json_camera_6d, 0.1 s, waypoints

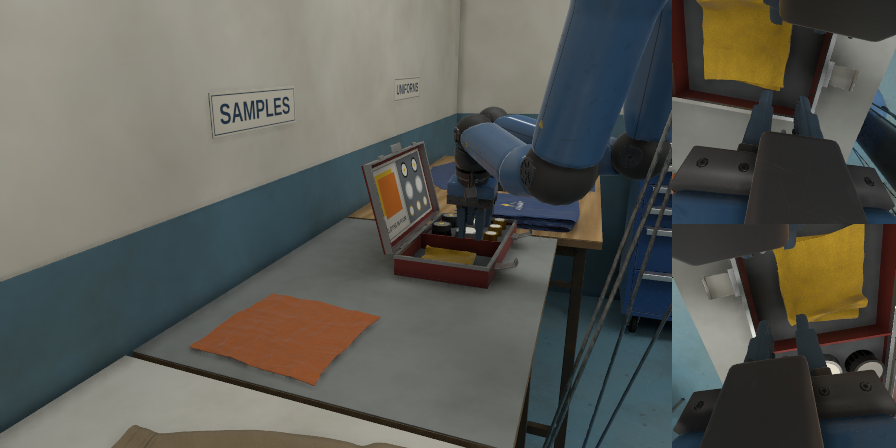R 331 -7 1216, -11 99 10, -90 -14 42, 27. L 292 17 1138, 9 87 48, 90 14 -42, 26. Base. Camera 457, -3 -96 -28
{"right": {"position": [0.331, -0.007, 1.216], "rotation": [-0.427, 0.048, -0.903, -0.898, -0.143, 0.417], "gripper": 0.027}, "left": {"position": [0.292, 0.017, 1.138], "rotation": [0.430, -0.467, 0.772, 0.898, 0.136, -0.418], "gripper": 0.026}, "base": [0.000, 0.000, 0.000]}

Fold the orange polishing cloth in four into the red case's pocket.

{"right": {"position": [0.330, -0.015, 1.214], "rotation": [-0.428, 0.056, -0.902, -0.898, -0.141, 0.417], "gripper": 0.030}, "left": {"position": [0.288, 0.010, 1.133], "rotation": [0.431, -0.460, 0.776, 0.898, 0.138, -0.418], "gripper": 0.030}, "base": [0.000, 0.001, 0.001]}
